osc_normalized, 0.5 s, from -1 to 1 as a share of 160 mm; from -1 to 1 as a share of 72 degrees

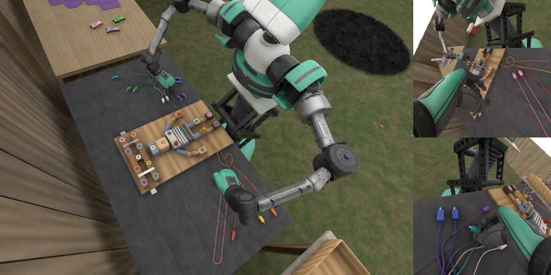R 325 -308 6, -5 -3 -100, -53 85 0, 1, tips 22 35 125, 21 58 126, 5 44 116, -9 32 67, -20 35 61. L 461 336 222, 17 -11 -98, 52 86 0, 9, tips 21 -30 124, 21 -63 125, 5 -44 116, -9 -33 67, -20 -34 60. Base. Camera 671 409 928, -34 -33 -88, -83 55 12

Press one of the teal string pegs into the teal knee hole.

[-0.005, 0.005, 0.082, 0.000, -0.001, 0.086, 1.00, 0.000, 0.000, 0.000, 0.000, 0.000, 0.000, 0.000, 0.000, 0.000, 0.000, 0.000, 0.000, 0.000, 0.000, 0.000, 0.000, 0.000, 0.000, 0.000, 0.000, 0.000, 0.81, 0.000, 0.000, 0.000, 0.000, 0.000, 0.000, 0.000, 0.000, 0.000, 0.000, 0.000, 0.000, 0.000, 0.000, 0.000, 0.000, 0.000, 0.000]
